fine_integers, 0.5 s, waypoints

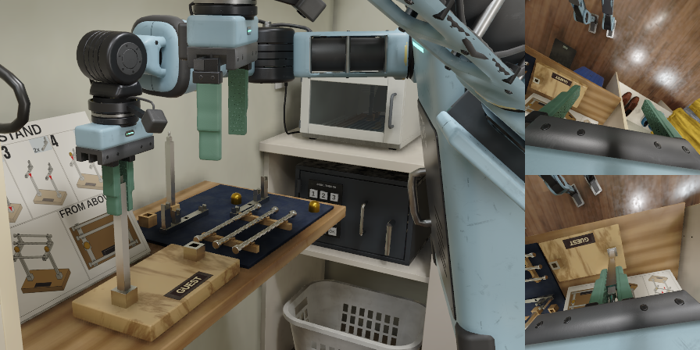R 516 44 188, 0 0 -100, 29 96 0, 14. L 321 206 334, 0 0 -100, 0 100 0, 110. Base. Camera 181 787 462, 16 -95 -28, -98 -17 2
51644,4399,18788,-4540,-31078,-39,1356,32131,20577,33425,-20,31413,-4,11000,0,0,0

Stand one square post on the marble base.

51620,4404,16549,-4526,-31017,-81,15,32146,20586,33386,-21,31417,-2,11000,-2,3,-2
